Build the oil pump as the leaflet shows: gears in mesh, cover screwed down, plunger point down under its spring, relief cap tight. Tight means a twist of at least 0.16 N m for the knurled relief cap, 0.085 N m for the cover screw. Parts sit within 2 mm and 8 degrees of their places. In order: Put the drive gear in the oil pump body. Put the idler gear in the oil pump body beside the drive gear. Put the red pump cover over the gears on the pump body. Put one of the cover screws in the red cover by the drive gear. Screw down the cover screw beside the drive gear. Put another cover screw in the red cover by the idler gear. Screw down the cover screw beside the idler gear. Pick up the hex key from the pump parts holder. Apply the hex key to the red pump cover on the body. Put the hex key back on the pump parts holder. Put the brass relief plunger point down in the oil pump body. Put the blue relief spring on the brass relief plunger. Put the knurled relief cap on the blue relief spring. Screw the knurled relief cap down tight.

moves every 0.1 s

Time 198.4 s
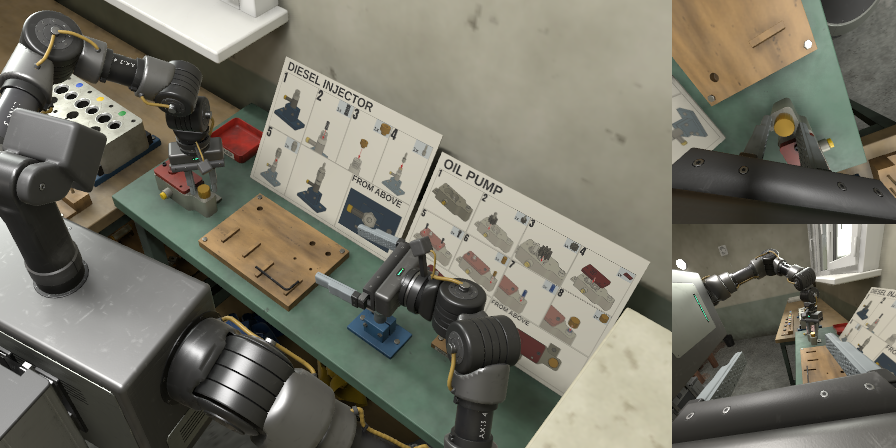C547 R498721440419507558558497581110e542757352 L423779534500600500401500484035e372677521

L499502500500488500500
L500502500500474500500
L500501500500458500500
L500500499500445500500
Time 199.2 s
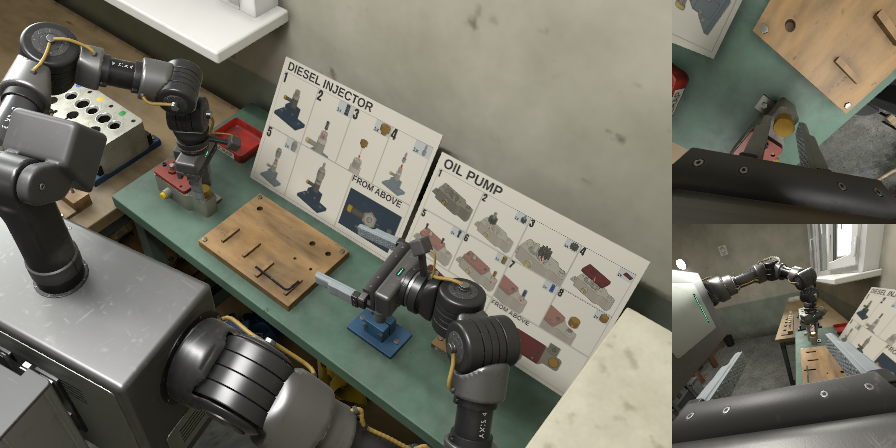C547 R498721440419507558558498581110e542757352 L423779534500600500483500401035e369684523

L500500500500440500500
L500500500500439500500
L500500500500439500500e498504501
L500500500500439500500e500500500
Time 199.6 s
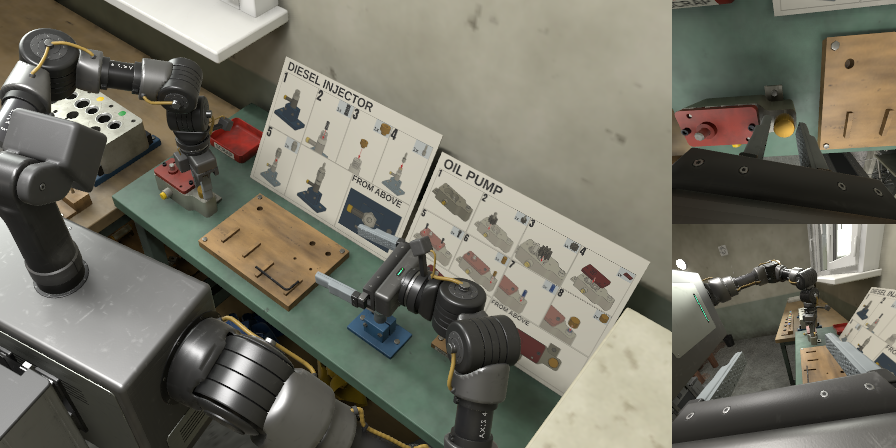C547 R498721440419507558558497581110e542757352 L423779534500600500561500421035e368687524

L500500500500439500500e499498500
L501500499501440500500e500499500
L500499500501439500500
L500500500500440500500e499499500
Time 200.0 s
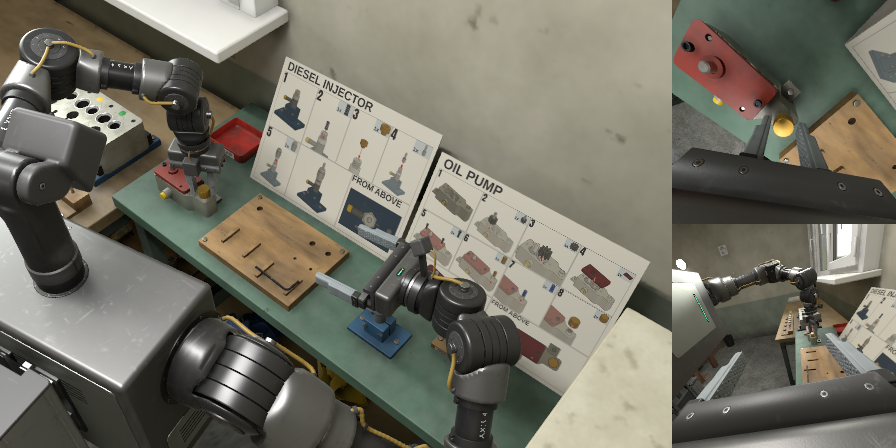C547 R498721440419507558558497581110e542757352 L423779534500600500600500490035e368687524

L499500500500439500500
L500500500500439500500e502495499
L500500500500439500500
L500499500500439500500e499498500
